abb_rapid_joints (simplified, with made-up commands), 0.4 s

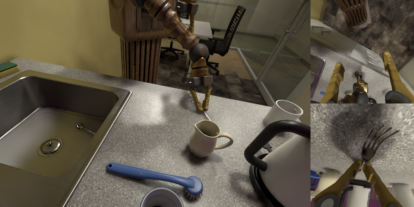R joints 91 -5 36 47 -90 -39 81, 688 -82 927, 54 -13 -83, 22 97 -1, 6. L joints 114 13 73 102 110 75 -97, 404 2 1119, 0 0 -100, 0 100 0, 100. Torso joints 515. Camera 952 -508 1309, -62 46 -64, 53 84 8
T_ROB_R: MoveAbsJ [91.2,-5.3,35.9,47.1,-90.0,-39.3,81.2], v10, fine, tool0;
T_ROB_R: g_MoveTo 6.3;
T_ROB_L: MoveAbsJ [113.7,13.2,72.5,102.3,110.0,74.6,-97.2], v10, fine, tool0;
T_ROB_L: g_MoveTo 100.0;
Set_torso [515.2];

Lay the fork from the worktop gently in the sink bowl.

T_ROB_R: MoveAbsJ [94.9,-3.9,35.3,52.3,-90.6,-39.0,83.3], v60, fine, tool0;
T_ROB_R: g_MoveTo 0.2;
T_ROB_L: MoveAbsJ [113.8,13.2,72.6,102.4,110.0,74.6,-97.1], v10, fine, tool0;
